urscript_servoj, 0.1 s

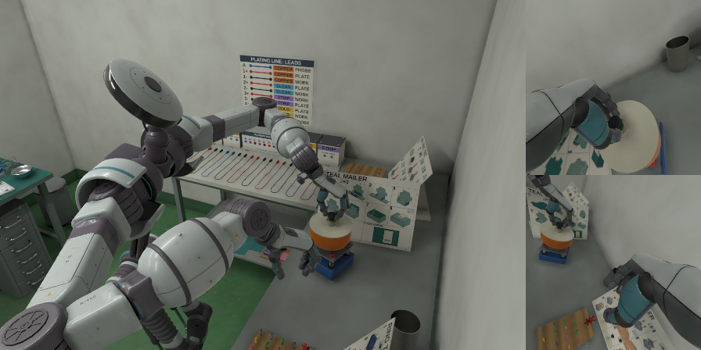R joints 122 76 -93 132 83 -63 31, 546 -241 405, 0 0 -100, 87 50 0, 44, tips 21 26 153, 34 90 155, 9 91 155. L joints 101 63 -91 126 51 -73 69, 629 230 264, -1 1 -100, -100 0 1, 23, tips 21 -36 153, 34 -80 155, 9 -77 153. Torso joints 524. Base. Camera 649 -963 1127, -20 84 -51, 98 21 -3
servoj([2.1229, 1.3206, -1.6287, 2.3059, 1.4412, -1.1005, 0.5324]) # right
rq_move(160) # right
set_thumb([0.021, 0.026, 0.153]) # right
set_index([0.034, 0.090, 0.155]) # right
set_middle([0.009, 0.091, 0.155]) # right
servoj([1.7628, 1.1073, -1.5810, 2.2047, 0.8837, -1.2668, 1.2066]) # left
rq_move(207) # left
set_thumb([0.021, -0.036, 0.153]) # left
set_index([0.034, -0.080, 0.155]) # left
set_middle([0.009, -0.077, 0.153]) # left
set_torso([0.524])
set_base([0.000, 0.000, 0.0000])

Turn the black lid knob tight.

servoj([2.1254, 1.3214, -1.6270, 2.3067, 1.4426, -1.1029, 0.5320]) # right
rq_move(159) # right
set_thumb([0.021, 0.025, 0.153]) # right
set_index([0.034, 0.091, 0.155]) # right
servoj([1.7761, 1.1716, -1.5859, 2.1488, 1.0858, -1.0001, 0.7405]) # left
rq_move(238) # left
set_thumb([0.025, -0.067, 0.141]) # left
set_index([0.031, -0.062, 0.149]) # left
set_middle([0.009, -0.066, 0.148]) # left
set_base([0.000, 0.000, 0.0003])
